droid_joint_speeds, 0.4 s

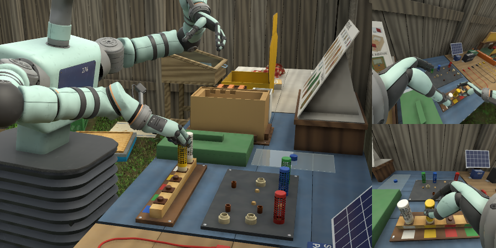R joints 80 78 -72 135 51 -61 146, 501 -116 959, 20 65 -73, 96 -28 2, 14, tips 13 21 104, 13 58 105, 5 37 62. L joints 86 71 -31 116 116 -80 113, 481 87 1185, -9 -78 -62, -99 2 13, 81, tips 13 10 103, 18 -89 104, 3 -89 105. Torso joints 186. Base. Camera 926 -1178 1351, -35 89 -29, 93 36 0

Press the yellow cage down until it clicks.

[0.00, 0.00, 0.00, 0.00, 0.00, 0.00, 0.00, 0.89, 0.000, 0.004, 0.000, 0.000, -0.004, -0.001, 0.000, 0.000, 0.000, 0.00, 0.00, 0.00, 0.00, 0.00, 0.00, 0.00, 0.00, 0.000, 0.000, 0.000, 0.000, 0.000, 0.000, 0.000, 0.000, 0.000, 0.000, 0.000, 0.000, 0.000]
